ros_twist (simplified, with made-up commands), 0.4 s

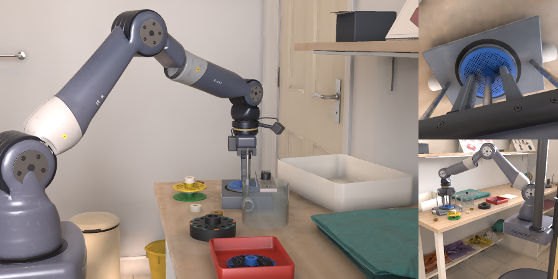R 588 242 53, 1 0 -100, -25 -97 0, 38. Camera 162 -1097 391, 24 96 -16, 97 -24 0

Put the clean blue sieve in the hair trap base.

twist: {linear: {x: 0.001, y: 0.000, z: 0.012}, angular: {x: 0.00, y: 0.00, z: 0.00}}
gripper: {position: 0.038}
